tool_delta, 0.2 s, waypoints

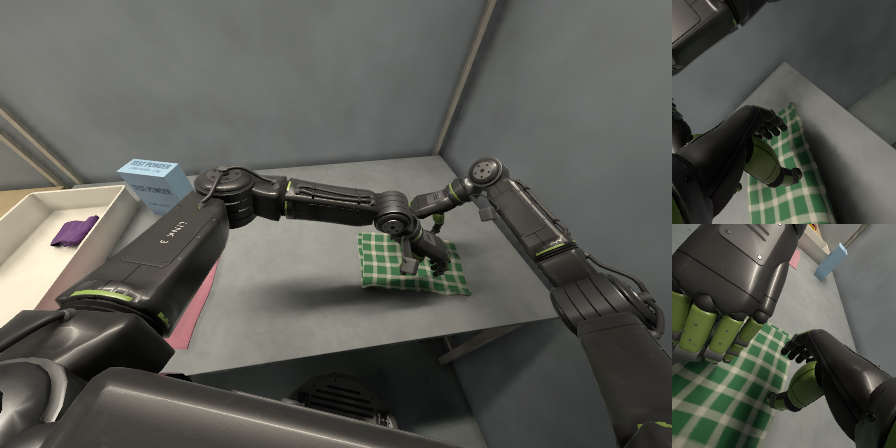R 234 500 407, 0 100 -1, -99 0 13, 65, tips 15 7 124, 21 86 125, 4 87 126, -12 87 122, -27 89 109. L 209 499 279, 0 100 0, -100 0 -1, 64, tips 15 -7 124, 21 -86 125, 4 -86 125, -13 -87 122, -28 -89 109. Base. Head 10 49. Camera 1413, 0 75 66, 100 0 0

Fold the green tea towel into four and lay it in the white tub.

R487509513500499492501t500499500i500500500m500501500r499500500l500499500 L497492513501499507500t500500500m500500500r500501500l500500500 B500500500 E499500
